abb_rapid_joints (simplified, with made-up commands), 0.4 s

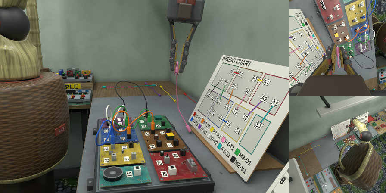R joints 3 16 28 78 4 64 78, 623 -16 1073, -10 7 -99, -99 -11 9, 10. Torso joints 256. Base. Camera 711 -701 1160, -25 93 -26, 96 26 1
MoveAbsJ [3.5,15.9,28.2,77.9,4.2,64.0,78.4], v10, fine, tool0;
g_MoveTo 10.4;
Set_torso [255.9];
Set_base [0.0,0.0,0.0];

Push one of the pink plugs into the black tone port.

MoveAbsJ [18.0,27.0,29.1,74.0,22.6,77.8,53.8], v300, fine, tool0;
g_MoveTo 7.3;
Set_base [0.1,0.0,0.0];
